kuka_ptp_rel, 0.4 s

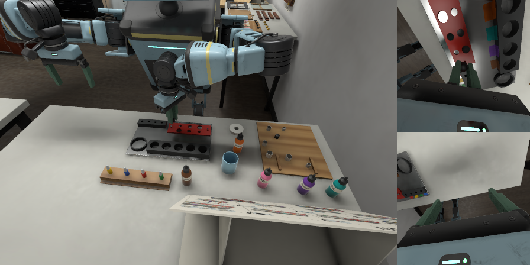R joints 136 66 -80 126 -69 106 -117, 380 -295 189, 0 0 -100, 0 -100 0, 110. L joints 133 21 -100 118 -81 80 -26, 387 40 62, 0 0 -100, 86 -52 0, 15. Torso joints 380. Base. Camera 925 183 543, -70 -5 -71, -10 100 2

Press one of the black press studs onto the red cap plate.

R: PTP_REL {A1 -0.05, A2 0.13, A3 -0.01, A4 -0.04, A5 -0.05, A6 -0.02, A7 -0.17}
L: PTP_REL {A1 -0.59, A2 -1.92, A3 -0.16, A4 -1.36, A5 -0.33, A6 -0.16, A7 0.98}
L: GRIP(0.4)
